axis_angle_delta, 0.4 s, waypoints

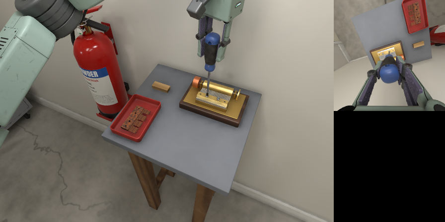R 563 -460 222, 0 0 -100, 65 76 0, 32. Base. Camera 116 -397 547, 62 8 -78, 7 -100 -5

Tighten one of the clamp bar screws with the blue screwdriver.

position: 0.0 0.1 0.6; rotation: 0.00 0.00 1.00 36.2; gripper: 2.3
base: 0.0 0.0 0.0
